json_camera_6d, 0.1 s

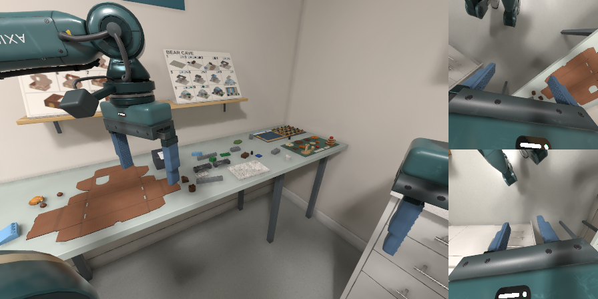R 221 119 181, -1 91 41, -68 -31 67, 56. L -142 35 322, 0 91 42, -89 -19 41, 110. Base. Head 27 25. Camera 486, 0 -91 -42
{"right": {"position": [0.221, 0.119, 0.181], "rotation": [-0.733, 0.277, -0.621, -0.680, -0.308, 0.666], "gripper": 0.056}, "left": {"position": [-0.142, 0.035, 0.322], "rotation": [-0.447, 0.374, -0.813, -0.895, -0.186, 0.407], "gripper": 0.110}, "base": [0.000, 0.000, 0.000], "head": [0.464, 0.431]}

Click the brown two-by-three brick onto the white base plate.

{"right": {"position": [0.276, 0.145, 0.180], "rotation": [-0.821, 0.239, -0.518, -0.571, -0.341, 0.747], "gripper": 0.045}, "left": {"position": [-0.142, 0.035, 0.322], "rotation": [-0.447, 0.374, -0.813, -0.894, -0.187, 0.406], "gripper": 0.110}, "base": [0.000, 0.000, 0.000], "head": [0.464, 0.431]}
